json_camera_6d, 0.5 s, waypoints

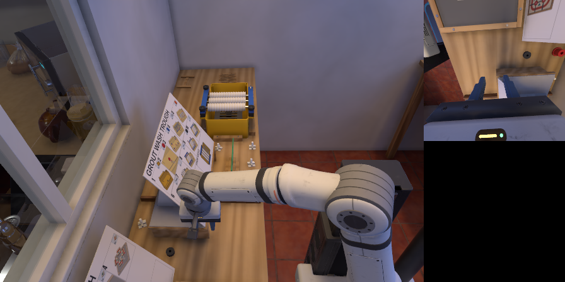R -23 259 895, 9 65 75, -99 3 10, 40. Base. Camera 964, -8 -74 -67
{"arm": {"position": [-0.023, 0.259, 0.895], "rotation": [-0.041, 0.760, -0.649, -0.995, 0.030, 0.098], "gripper": 0.040}, "base": [0.000, 0.000, 0.000]}

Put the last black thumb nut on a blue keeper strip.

{"arm": {"position": [-0.105, 0.305, 0.924], "rotation": [-0.030, 0.763, -0.646, -0.996, 0.034, 0.086], "gripper": 0.040}, "base": [0.000, 0.000, 0.000]}
